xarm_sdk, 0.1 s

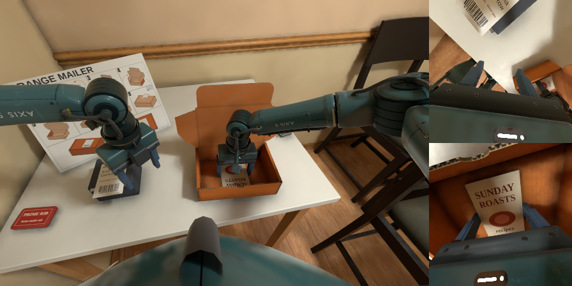R 466 -88 15, 0 0 -100, -4 100 0, 89. L 383 160 147, 1 0 -100, 74 -68 1, 70. Base. Head -3 46. Camera 110 -4 526, 70 -4 -72, -5 -100 0
right.set_servo_cartesian([465.9, -88.4, 15.1, 179.9, 0.0, -177.8])
right.set_gripper_position(689)
left.set_servo_cartesian([383.2, 160.4, 147.3, 179.6, -0.3, 47.4])
left.set_gripper_position(539)
base.move(0.0, 0.0, 0.0)
head.move(-2.9, 45.7)

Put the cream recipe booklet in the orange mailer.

right.set_servo_cartesian([465.9, -88.7, 15.1, 179.9, 0.0, -177.8])
right.set_gripper_position(820)
base.move(0.0, -0.1, 0.0)
